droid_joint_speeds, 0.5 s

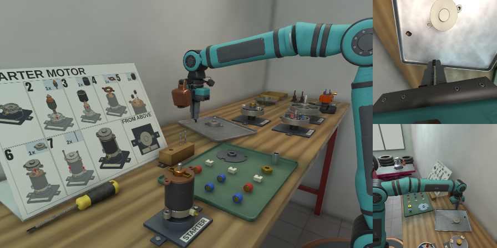R joints 14 9 94 0 77 -87, 725 -163 58, 0 0 -100, -96 29 0, 6. Camera 387 825 339, 34 -90 -29, -93 -36 3

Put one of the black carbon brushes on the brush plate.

[-0.31, -0.21, 0.17, 0.00, 0.02, 0.89, 0.96]
